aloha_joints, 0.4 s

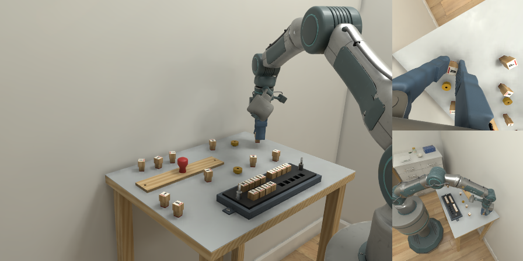R joints 36 56 62 0 63 -77, 607 -416 43, 0 1 -100, -65 76 1, 19. Torso joints 109. Camera -35 643 494, 63 -70 -34, -74 -67 2
[0.626, 0.973, 1.074, 0.003, 1.097, -1.339, 0.21, 0.109]

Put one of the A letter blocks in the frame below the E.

[0.628, 0.809, 1.274, 0.006, 1.060, -0.971, 0.00, 0.109]
